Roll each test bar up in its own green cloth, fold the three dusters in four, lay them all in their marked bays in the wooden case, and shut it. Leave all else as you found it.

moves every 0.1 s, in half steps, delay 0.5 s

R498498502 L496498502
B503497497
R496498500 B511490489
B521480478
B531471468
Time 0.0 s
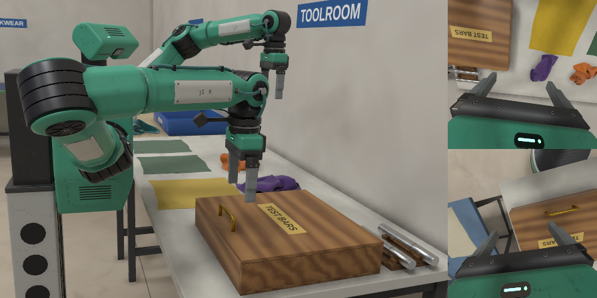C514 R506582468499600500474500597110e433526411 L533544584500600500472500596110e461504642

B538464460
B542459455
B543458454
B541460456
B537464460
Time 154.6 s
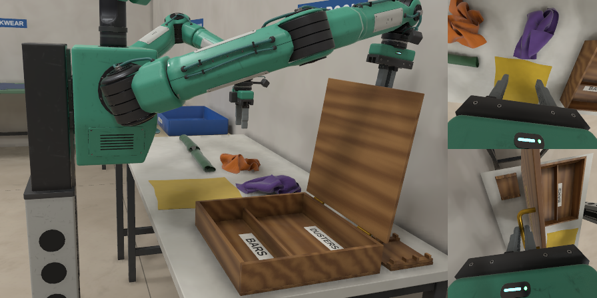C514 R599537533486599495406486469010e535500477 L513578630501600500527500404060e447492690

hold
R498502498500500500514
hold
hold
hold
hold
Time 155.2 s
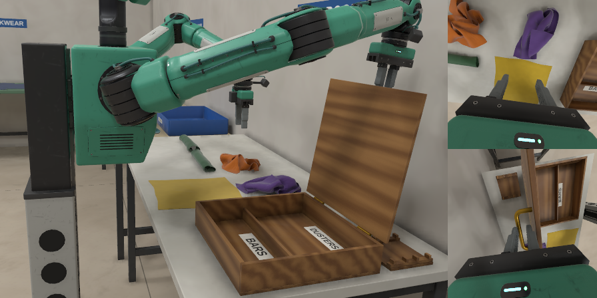C514 R599536533487599495406486469018e535499477 L513578630501600500527500404060e447492690

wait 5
R496498498
hold
hold
R506500501
R516504505
R517504507
R512502505
hold
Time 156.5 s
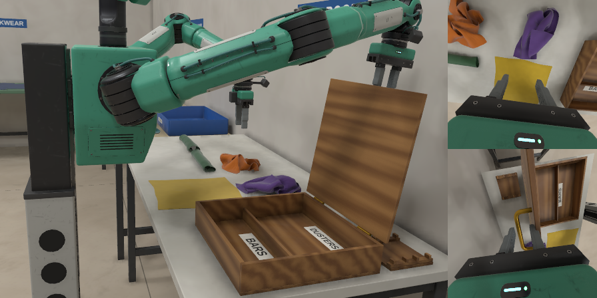C514 R599536533487599495406486469032e535499477 L513578630501600500527500404060e447492690

hold
R496498498
hold
hold
R502500500
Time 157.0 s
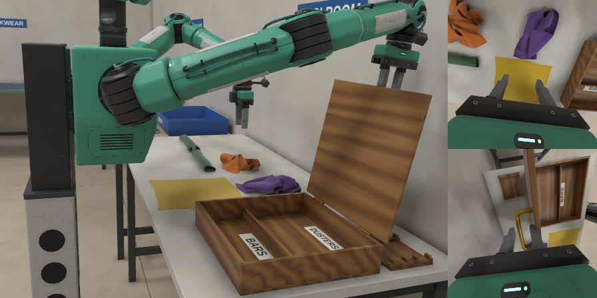C514 R603537534487599495406486469032e536501482 L513578631501600500527500404060e447492690

R508502503
R510502503
R508502503
hold
hold
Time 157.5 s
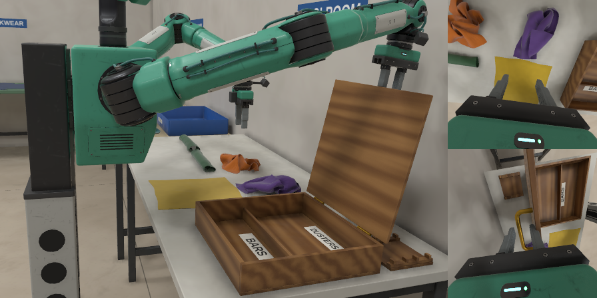C514 R603537534487599495406486469032e536501482 L513578630501600500527500404060e447492690

hold
hold
R502500500
R508502501
R510504503
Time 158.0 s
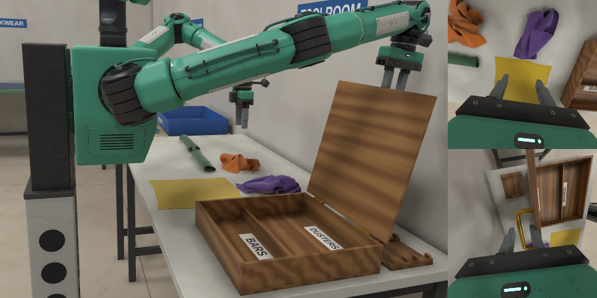C514 R606538535487599495406486469032e536502486 L513578630501600500527500404060e447492690

R508504503
hold
hold
hold
R500502500
R506504503
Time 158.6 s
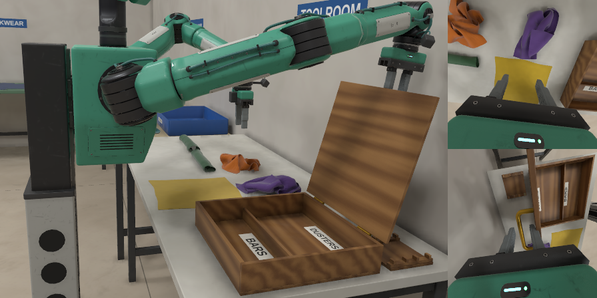C514 R608539536487599495406486469032e537502489 L513578631501600500527500404060e447492690

R510506503
R508506503
R504506502
hold
hold
hold
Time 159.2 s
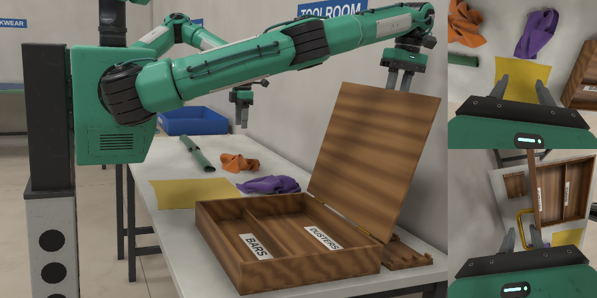C514 R610539537487599495406486469032e537503493 L513578630501600500527500404060e447492690

hold
hold
R496498498
hold
hold
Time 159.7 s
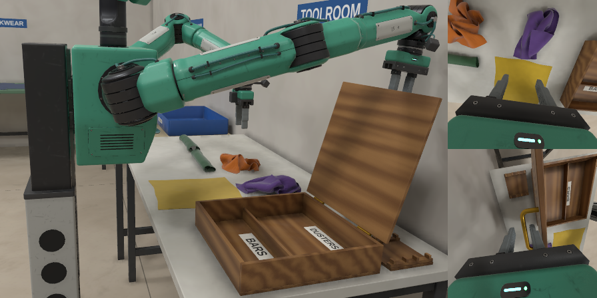C514 R611541537487599495406486469032e537504496 L513578631501600500527500404060e447492690

R494490499502500498500 L498500496500508500500
R494480499502500496500 L497502494500516500497
R494472497501500494500e494484501 L497504492500520500500
R492472499503500492500e495480492 L499506490500524500500
R492470499503500492500 L499508490500526500500
R494468497503500492500 L499506488500528500500
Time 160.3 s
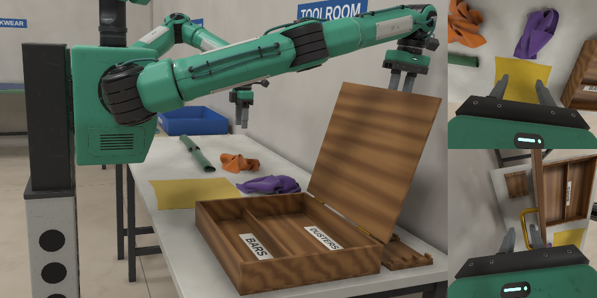C514 R611540537487599495406486469032e537504496 L513578630501600500527500404060e447492690

R496464498505500488500 L499506488500530500500
R496462498505500486500 L499508488500532500497
R496462498505500484500 L497510488500534500500
R496460500506500481500 L499508486500536498500
R496462498504500482500 L499508486500538498500e517508492
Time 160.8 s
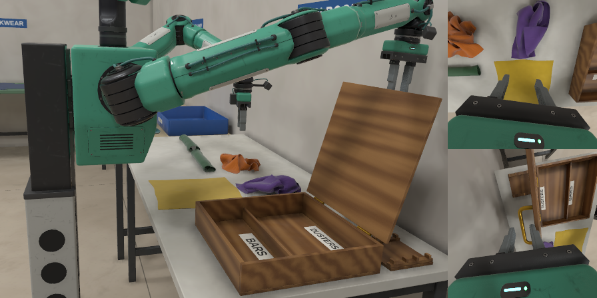C514 R610533537493600498405493468032e536499491 L513580628500600500506500400057e449494690

R492466497503500484500 L499510486500538500497e517504490
R478474496503500490500 L499510486500538500500
R461476495503500492500e486484459 L501510486500538500500
R443478493503500494500e481482447 L499508486500538500500
R425480491501500494503e479486442 L499510486500538500497
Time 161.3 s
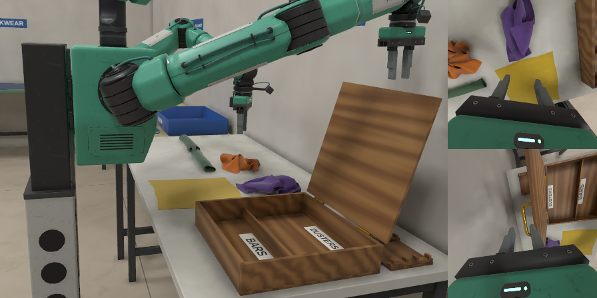C514 R610523537508600502406508468032e533494483 L514583625501600500474500403054e452497690

R417486491502500496500e479492442 L499510486500536500500
R417490495502500496500e479492448 L499508488500536500500
R421500497500500502500e484496461 L499508488500536500500
R424512499499500510500e492502475 L499508488500534498500
R422524501497502514500e496508480 L501508490500532498500
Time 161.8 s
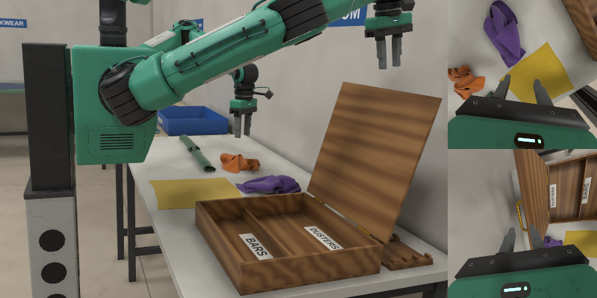C514 R601517536517598504407518469032e529489471 L514586622500600500442500419048e455498688

R420536503497502514503e498510482 L499508490500530500497
R420546503497502514500e500514482 L497508490500528500500
R420552505495502516500e503516486 L497506490500526500500
R424558507495502514500e505518490 L499504492500522500500
R431562510497502512500e505518491 L499504494500520500497
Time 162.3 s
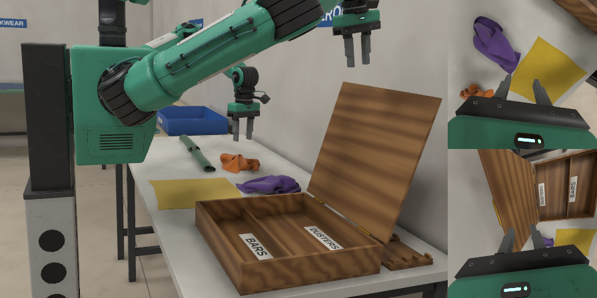C514 R580517535516599504406517469035e523487457 L514588618500600500418500442048e459501687

R437562512499500510500e505518493 L500504496500516500500
R445560513499500506503 L498502496500512500500
R453564516 L498500496500508500500
R459570518500500502500
R464576519e515522509
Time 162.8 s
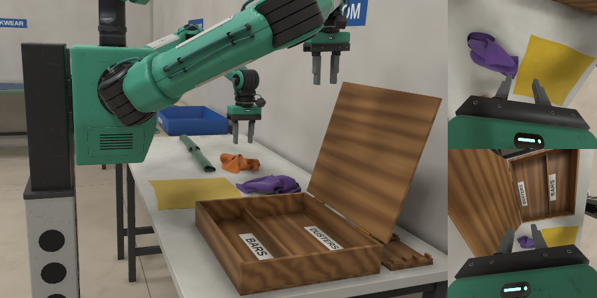C514 R560531536504600500404504471038e522491451 L515590616500600500407500463042e461502686

R466584521e517524513
R466590523e522530518
R466594523e524534522
R470592521e522532524
R472588521e522532526
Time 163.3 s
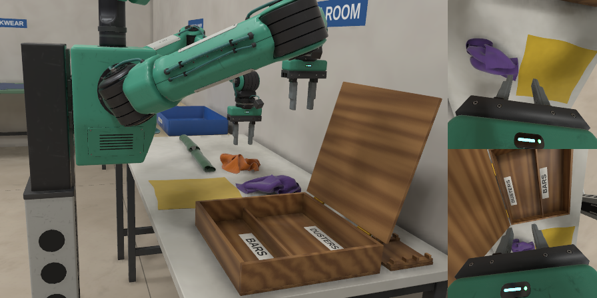C514 R547550540500600500404500471041e524496449 L515591615499600500404499471042e462503685

R476580518e523534528
R477572516e520532526
R481558514e516526523
R485544511e512518519
R490522505
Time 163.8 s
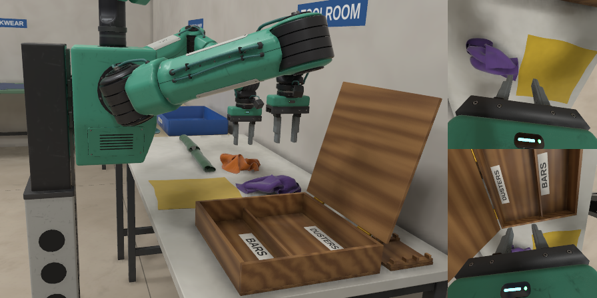C514 R539574546500600500404500471041e529503454 L515591615499600500404499471042e462503685

R496506500
hold
hold
hold
hold
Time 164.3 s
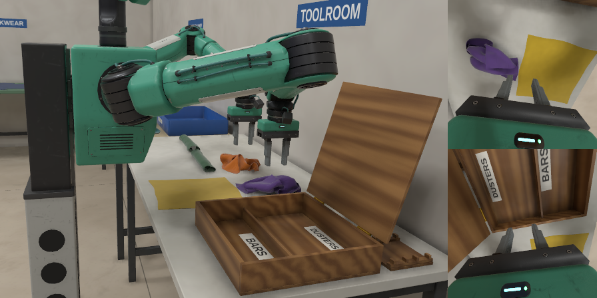C514 R534591550500600500404500471041e534510460 L515591615499600500404499471042e462503685

hold
R500498500
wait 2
R498498500
hold
B498502500
B493509499
B486519498
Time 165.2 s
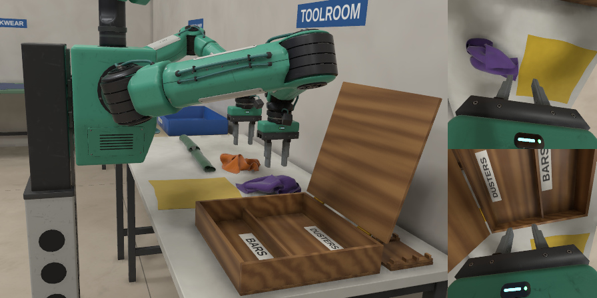C514 R535591550500600500404500471041e534510460 L515591615499600499404499471042e462503685

L492498505500500498500 B478529497
B471538497
B466545496
B463549495
B461551495
B461550496
B464548496
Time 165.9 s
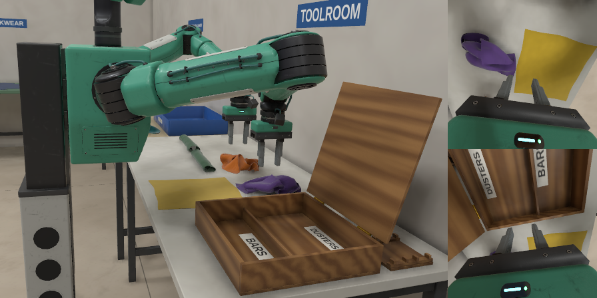C514 R528591554500600500404500471041e526510465 L508591619499600500404499472042e455503691

B467544496
B472537496
B478529497
L501498494 B485519499
B493509500
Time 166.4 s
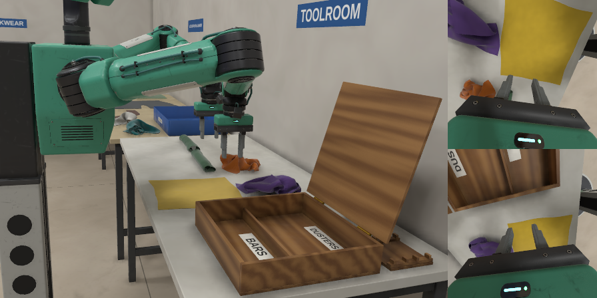C514 R501591571500600500404500473041e498510481 L482591637500600500404500473042e431503708

hold
hold
hold
hold
hold
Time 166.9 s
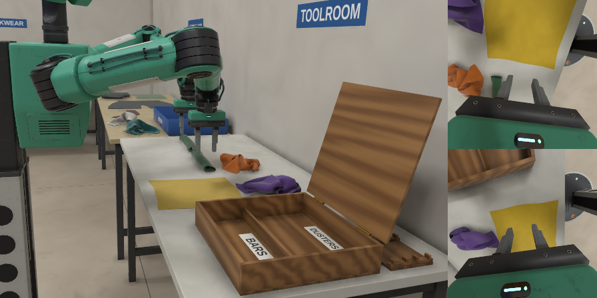C514 R482591584500600500403500474041e479510494 L464591650500600499403500474042e415503721

hold
hold
hold
hold
R498522500500500500503 L498522498500500500503
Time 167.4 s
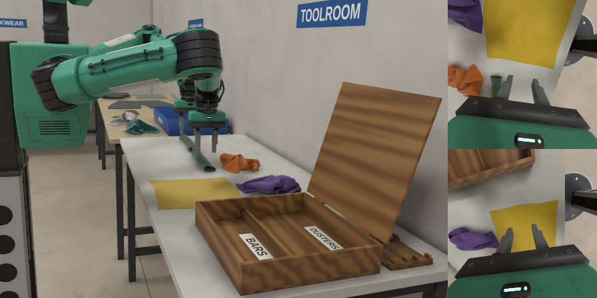C514 R482591583500600500403500474041e479510494 L464591649500600500403500474042e414503721

R498548500500500500505 L500548496500500500504
R500570500 L503568494
R502578500e514538517 L505578491500500500506
R500586500e514540521 L503586492
R500588500500502498504 L503588492500500498508
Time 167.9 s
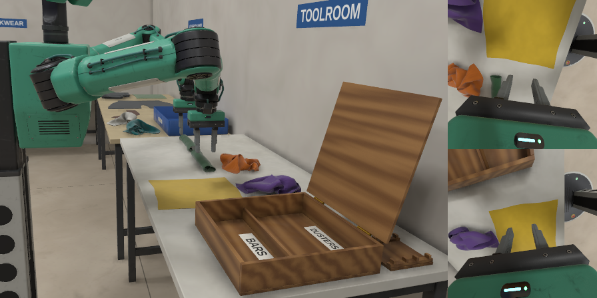C514 R482591584500600500403500474041e479510494 L464591649500600500403500474042e414503721

R500586500 L503584492e534546477
R500578500 L503576492
R500564500 L501562494
R498548500 L500548496
R498524500 L500524498
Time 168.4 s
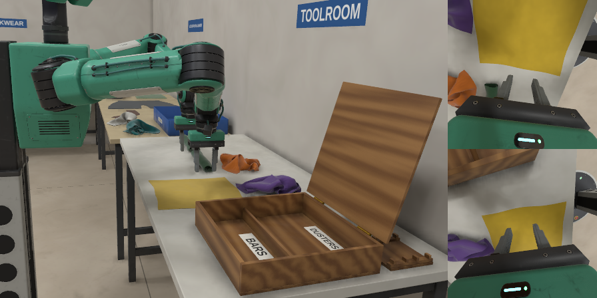C514 R482609584500600500403500474046e482519497 L465609648499600500403499474047e421513719

R496506500500500500503 L498506498500500500503
hold
hold
hold
hold
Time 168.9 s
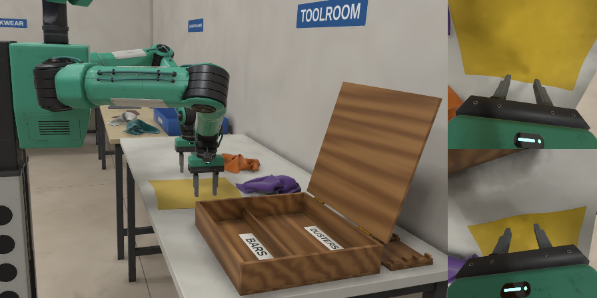C514 R483629584500600500403500475050e484531501 L466629646500600500403500474050e427524715

R500502500 L498502500
R500506500 L498508500
R498510500 L498512500
R498512500 L498512500
R498514498 L498512500
R498512498e502506504 L498512500
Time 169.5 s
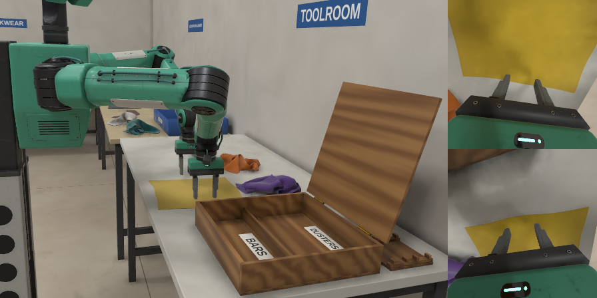C514 R483630584500600500403500475053e484531501 L466630646500600500403500474053e427524715

R498510500e502504504 L498510498
R498508500e502504504 L498508498
Re501504506
hold
L498498500
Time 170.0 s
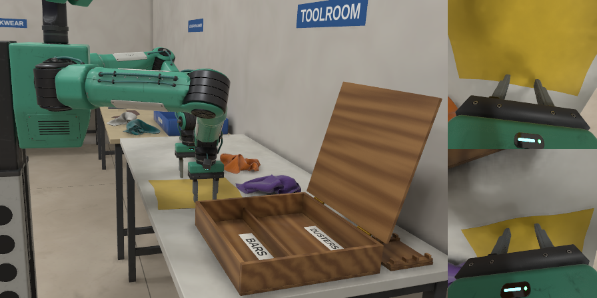C514 R483633584500600500403500475053e484533502 L466633646500600500403500475053e428526714

hold
R498500500 L498500500
R498506500 L498506500
R498512500 L498512500
R498510500
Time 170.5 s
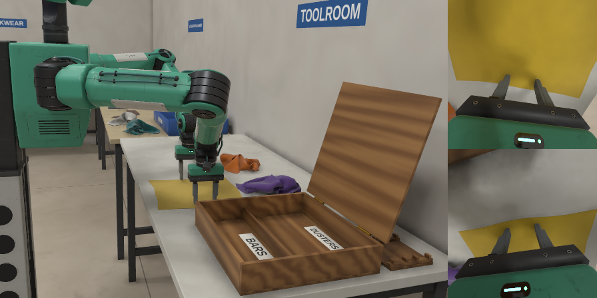C514 R483635584500600500403500475053e485534503 L466635646500600500403500474053e429528714

L498502498
R498504498502500500497 L498502500500500500497
R498504498502500500496
hold
R500504500500500498503
hold
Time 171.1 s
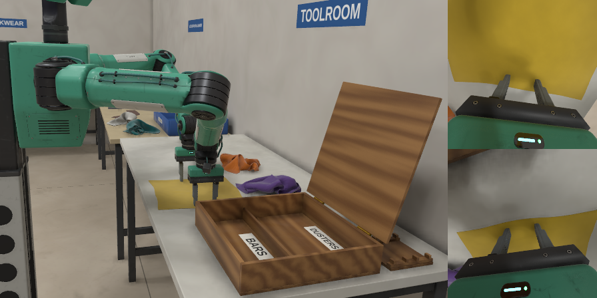C514 R483636584500600500403500475053e485535503 L466636646500600500403500474053e429529714

L498500500
L498500500500500500503
hold
R498504498500500500495 L498500500500500498494
hold
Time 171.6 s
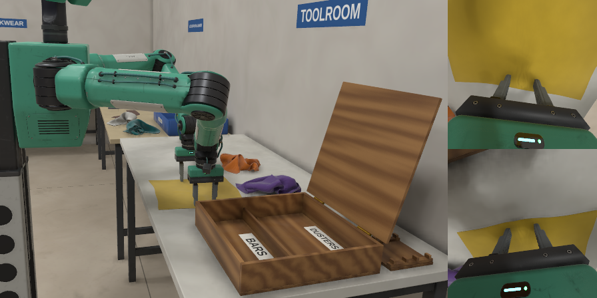C514 R483636584500600500403500475052e485535503 L466637646500600500403500474050e429529714

L498500500500500500500
hold
R500504498500500498494 L498500500500500500495
hold
hold
